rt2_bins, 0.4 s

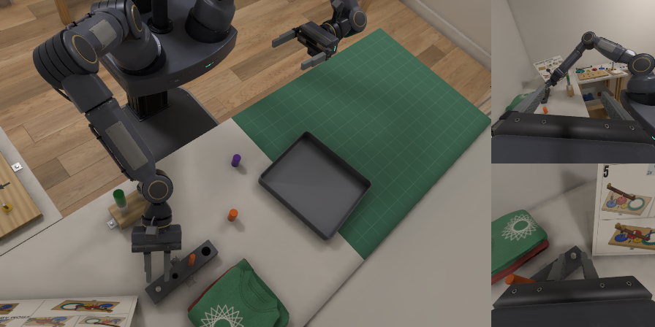R 665 -495 850, 63 -45 -63, -58 -82 0, 30. L 457 78 1099, -10 -99 -11, -97 12 -22, 110. Base. Camera 816 -561 1726, -25 44 -86, 65 73 18

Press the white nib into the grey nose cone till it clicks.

0 129 128 126 128 128 128 186 128 128 128 128 128 128 0 128 128 128
